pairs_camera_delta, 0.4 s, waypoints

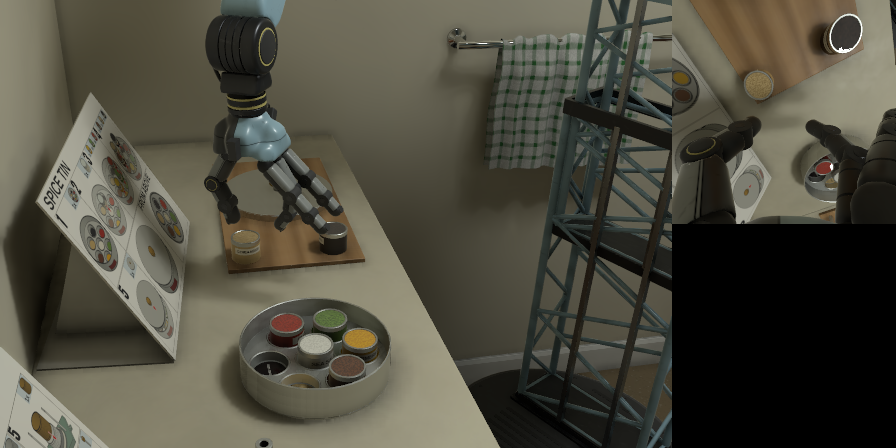R -128 -15 1266, 3 89 46, 95 12 -30, 60, tips 0 -43 176, 30 125 157, 0 41 178, -30 123 158. Camera 711, 2 -88 -47

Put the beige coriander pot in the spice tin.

position x=-28 y=-19 z=+52 rotation rx=-0.1 ry=+8.7 rz=+4.6 grip=+1 thumb thumb_x=+0 thumb_y=+0 thumb_z=+0 index index_x=+0 index_y=+0 index_z=+0 middle middle_x=+0 middle_y=+0 middle_z=+0 ring ring_x=+0 ring_y=+2 ring_z=-2
